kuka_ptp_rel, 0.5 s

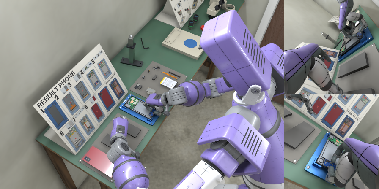R joints 61 11 -56 119 0 -109 59, 447 17 19, 2 -1 -100, 100 -5 2, 5, tips 18 32 107, 18 60 108, 6 45 64, -10 42 58. L joints 60 69 -47 109 112 -25 -68, 520 194 58, 47 -27 -84, -31 84 -44, 55, tips 15 1 125, 15 -94 126, 6 -44 74, -10 -40 66. Torso joints 407. Base. Camera 87 708 1159, 32 -52 -79, -85 -53 0

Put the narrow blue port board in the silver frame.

R: GRIP(11.1)
R: SET_thumb({thumb_x -0.7, thumb_y -4.9, thumb_z 1.0})
R: SET_index({index_x -1.2, index_y 8.7, index_z 2.0})
R: SET_middle({middle_x 0.0, middle_y -1.0, middle_z 4.1})
R: SET_ring({ring_x 0.0, ring_y -0.2, ring_z 2.4})
L: GRIP(55.3)
